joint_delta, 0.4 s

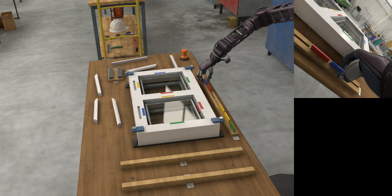R joints 53 58 -83 90 47 -33 35, 518 -257 875, 0 0 -100, 96 27 0, 19, tips 13 24 105, 20 55 106, 5 55 105, -8 34 56, -18 33 50. Torso joints 768. Base. Camera 569 1246 1675, 15 -84 -52, -99 -14 -5

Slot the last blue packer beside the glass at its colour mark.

R500500500501500500500487t500507500i500491500m500494500r500500500l500500500 B500500500
